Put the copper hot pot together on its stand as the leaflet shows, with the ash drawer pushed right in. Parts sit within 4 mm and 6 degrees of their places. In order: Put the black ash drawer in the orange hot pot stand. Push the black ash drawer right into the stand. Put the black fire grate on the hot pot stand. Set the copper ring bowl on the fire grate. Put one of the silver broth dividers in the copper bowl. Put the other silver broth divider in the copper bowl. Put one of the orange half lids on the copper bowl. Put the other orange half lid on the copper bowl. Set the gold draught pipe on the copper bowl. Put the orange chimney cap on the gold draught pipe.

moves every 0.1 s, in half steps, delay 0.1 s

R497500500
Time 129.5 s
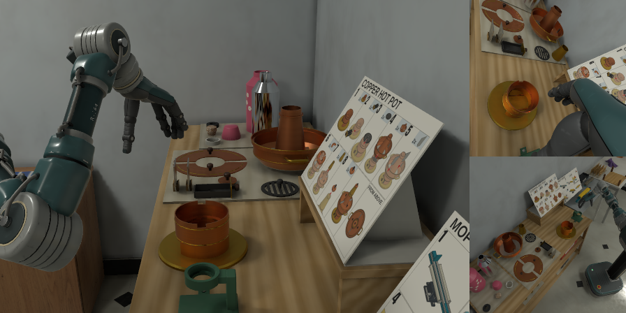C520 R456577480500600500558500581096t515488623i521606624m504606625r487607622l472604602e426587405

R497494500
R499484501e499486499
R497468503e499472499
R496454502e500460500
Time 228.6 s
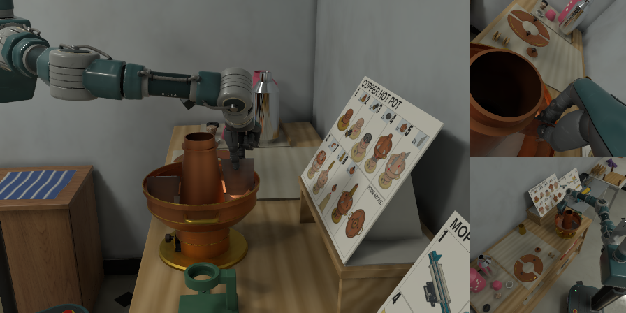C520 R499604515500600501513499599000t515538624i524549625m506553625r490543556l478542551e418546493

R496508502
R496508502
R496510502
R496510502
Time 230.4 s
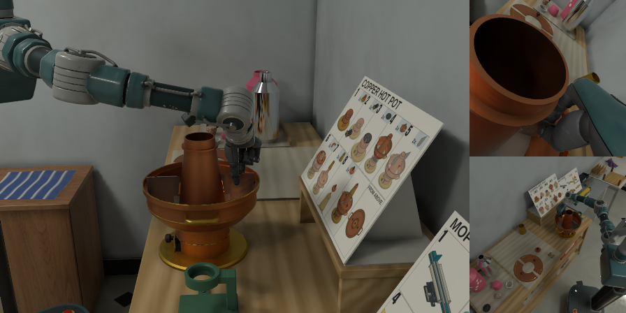C520 R499613515501600501513499599000t515537624i524549625m506553625r490543556l478542551e419548494

Rm500501500
Rt500499500i500502501m500502500
Rt501499500i501505502m500503500
Rt501497500i501506501m500504500
Rt501492500i500514500m500508500r500498504l501498504
Rt500495500i499509499l500499503
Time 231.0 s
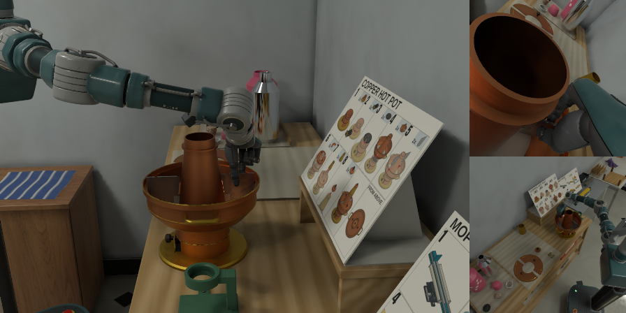C520 R499614515500600501513499599005t515534624i524553626m505556625r490543556l478542551e419548494

Rt500498500i499508499m501504500r500498507l501498506
Rt500501500i500503500r500499504l500499503
R496482502m501501500r500500504l500500503
R496460502r500500502l500500502
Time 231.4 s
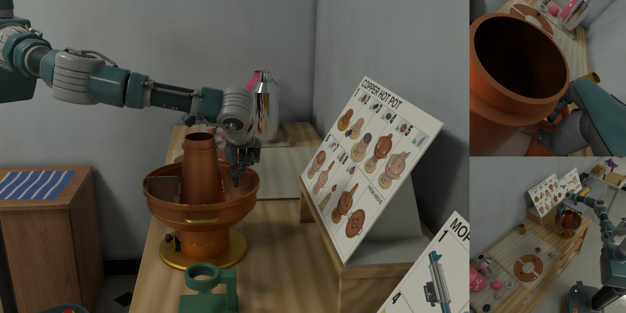C520 R499614515500600501513499599018t515530624i523563625m506563625r490541562l478539556e419548494

R499448516r500500502
R503452538499500501500r500500502l501500502
R508466569
R507480596
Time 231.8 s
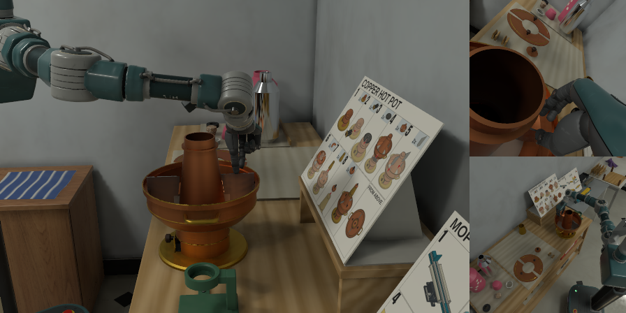C520 R499605518500600501513499599018t515530624i524564626m507563625r490541565l478539559e419546494

R504494614r500499501
R500504616500502500500l500499500
R496510618500508497500
R493514615498514496500e512504511
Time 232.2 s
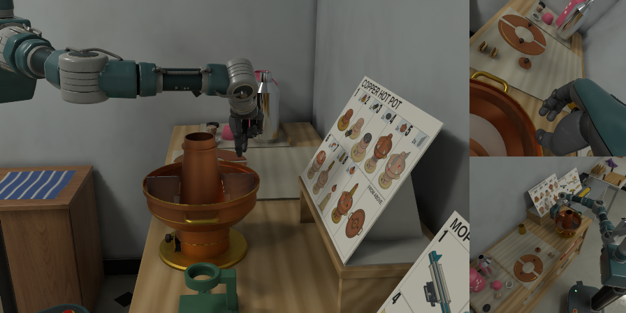C520 R501603540500600500513500599018t515530624i524564626m507564625r490540566l479539559e422548497

R487516615498518496500e515502513
R486518614498522496500
R483522614497524494500
R480522614497524494500
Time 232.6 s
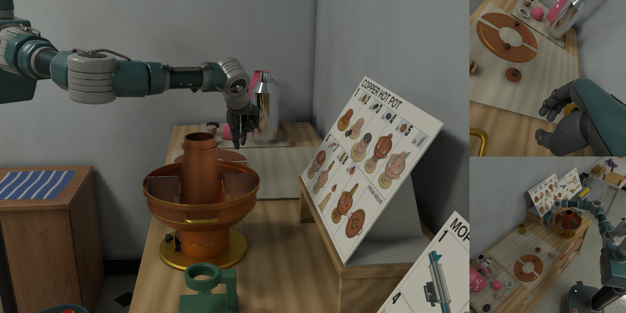C520 R499607564502600499526501597018t515530624i524564626m507564625r490540567l479539559e425549499

R477522614496522496500
R474522614497522497500
R474524614498524496500
R473526613497524494500
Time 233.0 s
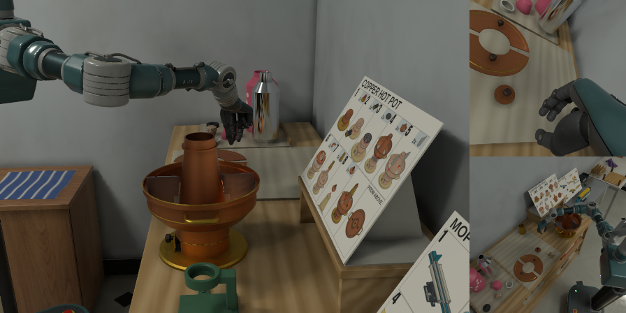C520 R495612587504600495541503591018t515530624i524564626m507564625r490540567l479539559e431553507

R471524612496524496500
R470526610496524496500e540520577
R470526610496524496500
R469526612496524496500
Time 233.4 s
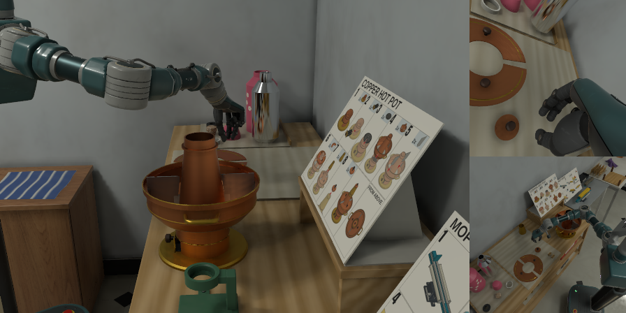C520 R490618611506599491555504583018t515530624i524564626m507564625r490540567l479539559e439557520

R469526612497524497500
R470528610497522497500
R470528610496518499500
R470528610496512499500e510520614
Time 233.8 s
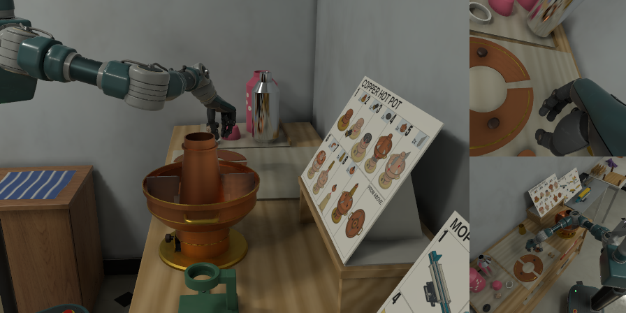C520 R484623634506599488568505573018t515530624i524564626m507564625r490540567l479539559e445564541

R471526609499506499500
R473526610
R475528607
R478526602
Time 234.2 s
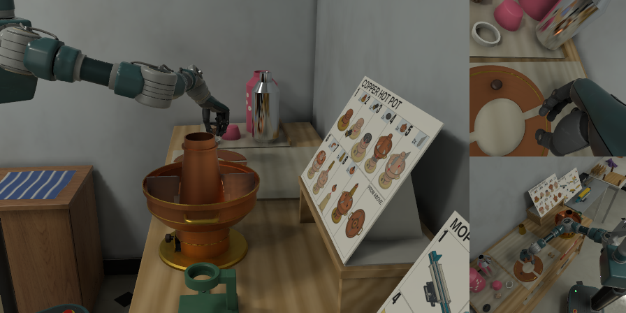C520 R479629656505599486572506569018t515530624i524564626m507564625r490540567l479539559e446568564

R483520582
R487514559
R493506531
hold
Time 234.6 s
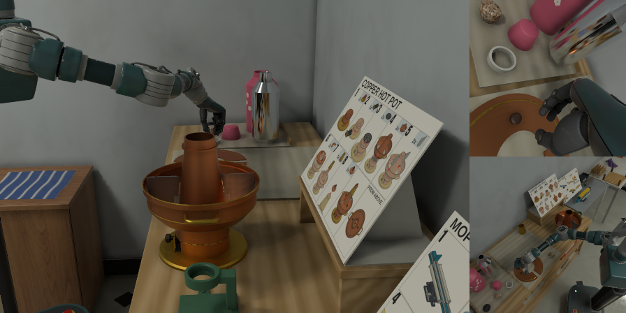C520 R476634674505599486572506569018t515530624i524564626m507564625r490540567l479539559e441571582

hold
R497498500
hold
R494504503t500496500i500504499m500504500
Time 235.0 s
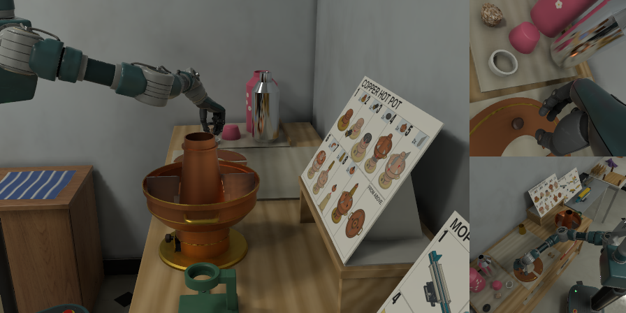C520 R476634675505599486572506569018t515530624i524564626m507564625r490540567l479539559e441572584

R490522505t500491500i500508499m500508500
R486540509t500492500i500507500e490514517
R485552511500500497500e485518522
R486552509
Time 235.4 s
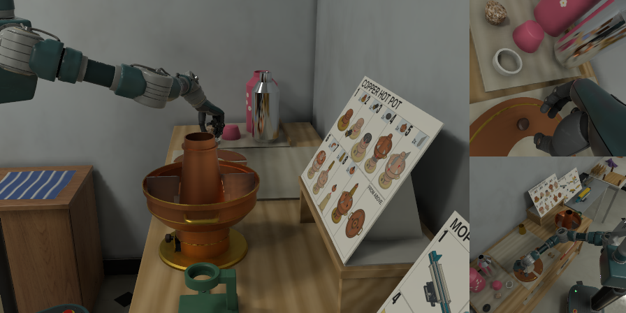C520 R474639676505599486572506569032t515523624i524570625m507570625r490540567l479539559e440573585

R489548506
R494538503
R496532502
R497524500
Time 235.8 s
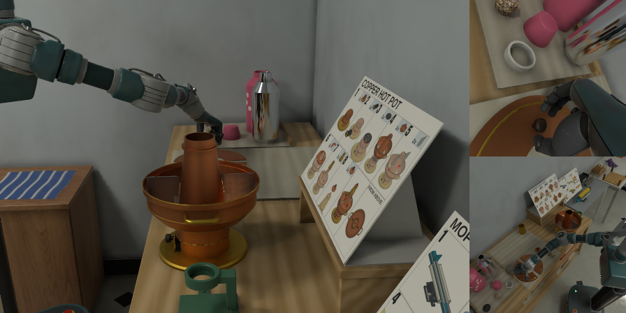C520 R473649678506599486572505569035t515522624i524572625m507571625r490540567l479539559e437578588

R497514500
hold
Ri500501500
hold
